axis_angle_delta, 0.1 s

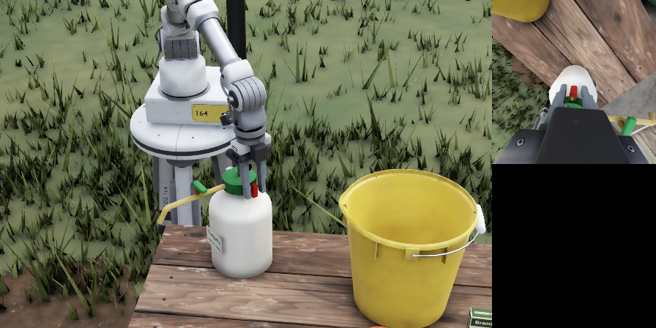R 501 262 942, -3 4 -100, 65 -76 -4, 28. Camera 1863 456 1888, -83 -13 -54, -14 99 -3

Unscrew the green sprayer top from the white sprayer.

position: -0.1 0.0 0.3; rotation: 0.75 0.66 0.00 0.5; gripper: 4.0
